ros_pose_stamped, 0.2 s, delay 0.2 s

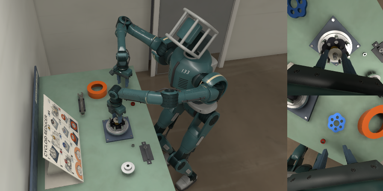R 360 -226 150, 0 0 -100, 42 -91 0, 46. L 518 -28 99, 0 1 -100, -18 98 1, 40. Base. Camera 1072 1039 1408, -41 -60 -68, -84 55 3
right_pose: {position: {x: 0.3603, y: -0.2265, z: 0.1501}, orientation: {x: -0.976, y: -0.216, z: 0.001, w: 0.001}}
right_gripper: {position: 0.0465}
left_pose: {position: {x: 0.5181, y: -0.0283, z: 0.0992}, orientation: {x: 0.088, y: -0.996, z: -0.003, w: 0.000}}
left_gripper: {position: 0.0404}
base: {forward: 0.0000, left: 0.0000, turn_left: 0.000}

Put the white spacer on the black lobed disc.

right_pose: {position: {x: 0.3603, y: -0.2264, z: 0.1500}, orientation: {x: -0.976, y: -0.216, z: 0.001, w: 0.001}}
left_pose: {position: {x: 0.5181, y: -0.0282, z: 0.0882}, orientation: {x: 0.088, y: -0.996, z: -0.003, w: 0.000}}
left_gripper: {position: 0.0305}
base: {forward: -0.0001, left: -0.0003, turn_left: 0.000}
